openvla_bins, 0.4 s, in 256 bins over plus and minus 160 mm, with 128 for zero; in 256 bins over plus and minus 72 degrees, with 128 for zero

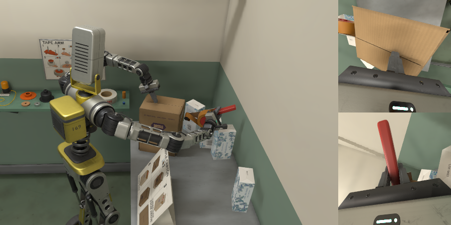R 297 -12 1943, 48 -60 64, 43 79 43, 22. L -80 -71 1976, 35 81 47, -92 20 34, 0. Base. Camera 1400, 7 -82 -56

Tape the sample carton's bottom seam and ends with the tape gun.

113 124 128 128 128 128 0 128 128 128 128 128 128 0 128 128 128
